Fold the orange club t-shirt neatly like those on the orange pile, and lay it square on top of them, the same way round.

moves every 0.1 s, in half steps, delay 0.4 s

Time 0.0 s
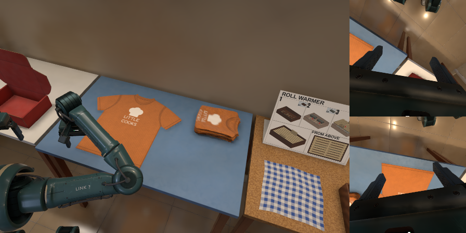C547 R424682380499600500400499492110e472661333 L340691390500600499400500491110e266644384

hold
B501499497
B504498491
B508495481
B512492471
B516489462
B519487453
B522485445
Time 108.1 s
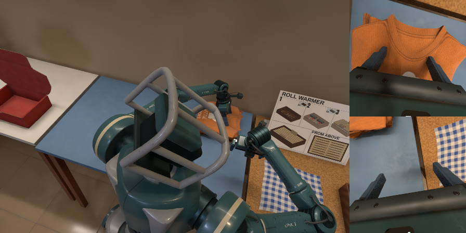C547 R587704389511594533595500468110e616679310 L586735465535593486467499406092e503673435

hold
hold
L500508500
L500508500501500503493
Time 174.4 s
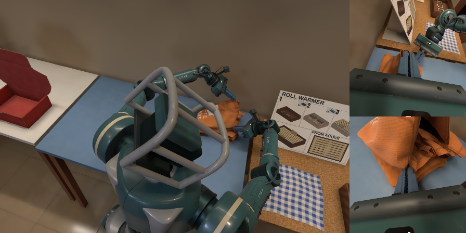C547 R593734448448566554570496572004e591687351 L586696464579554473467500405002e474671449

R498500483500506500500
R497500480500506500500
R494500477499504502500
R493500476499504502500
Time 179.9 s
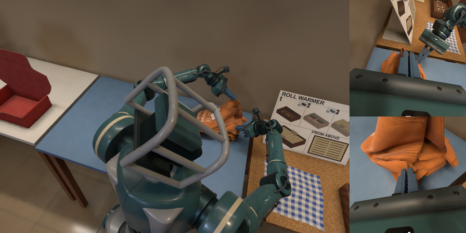C547 R594729445451567556575500566003e598689343 L586696464579555473467500405002e474671449

R492512485
R493508483
R494506486
R498504492
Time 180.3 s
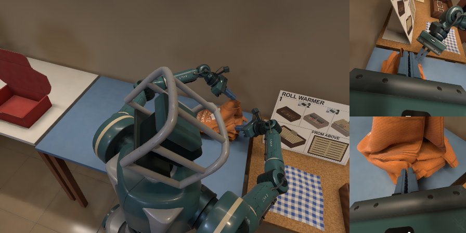C547 R594731446451567556575500566003e596688345 L586696464579554473467500405002e474671449

hold
hold
hold
L490488502500498500500
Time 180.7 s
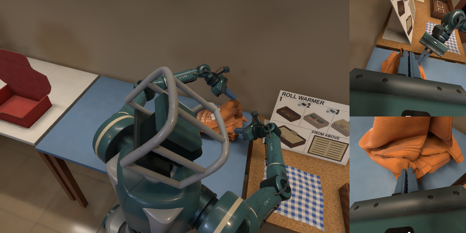C547 R593733443451567556575500566003e598691341 L586696464579554473467500405002e474671449

L479476500
R498500499 L470468502501498498500
L468468501502498496500
L462470503
L459474505501498498500
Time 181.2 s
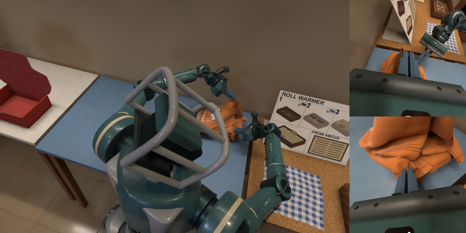C547 R593733443451567556575500566003e598691340 L586695464579555473468500405002e473671449

L452476509499498497500e450488505
L449480511499498497500
L442482515501498498500
L438486515501498498500
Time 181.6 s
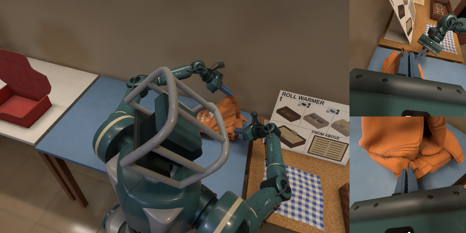C547 R593733443451567556575500566003e599691340 L579688465581554475469502405002e465669450

L432488516500498496500
L432490518500498496500
L431494520
L431500520501498498500
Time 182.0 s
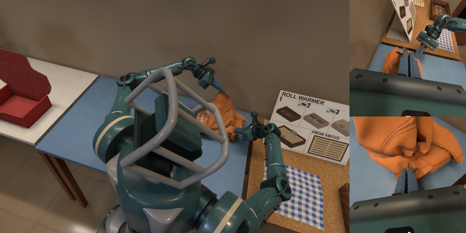C547 R593733443451567556575500566003e599691340 L568684467582552477471502404002e454667451

L429508519499498497500
L428514521
L428522521499500497500
L430526521
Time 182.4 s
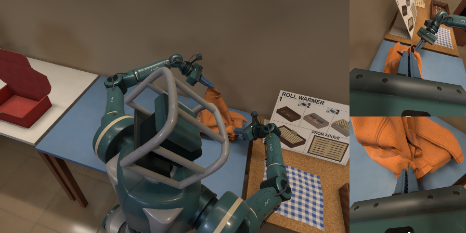C547 R593733443451567556575500566003e599691340 L553682471584550478473503404002e441667450

L432530521499500497500
L437532521
L438538519501500498500
L439544517
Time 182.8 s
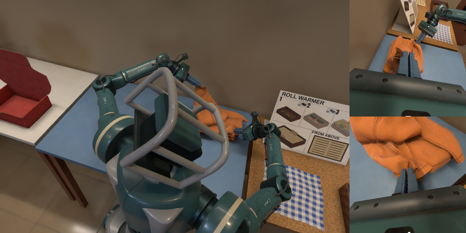C547 R593733443451567556575500566003e599691340 L538684475585548479474504403002e429669446

L441550516
L446556517
L454558514
L462560512
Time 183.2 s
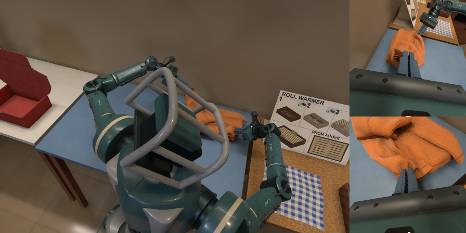C547 R593733443451567556575500566003e599691340 L524691479586547479474504403002e420670442

L470558509499500502500
L477558508e499506497
L484558505501500503500e504504502
L486558504
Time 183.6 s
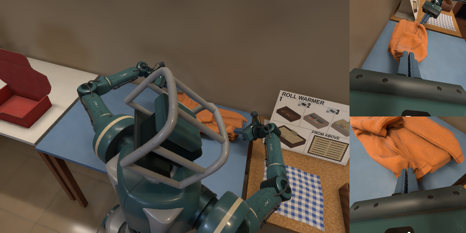C547 R593733443451567556575500566003e599691340 L513702482586547479475504403002e415671439

L488556505501498503500
L489554503501498503500
L492552502
L495550502501500503500
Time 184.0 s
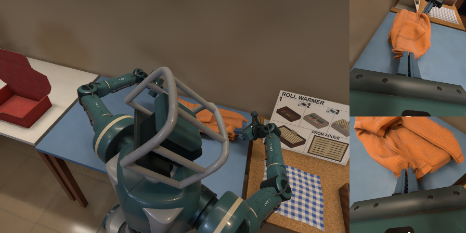C547 R593733443451567556575500566003e599691340 L507715484586547479474504403002e414672438

L496544503
L499538502
L500524500
hold
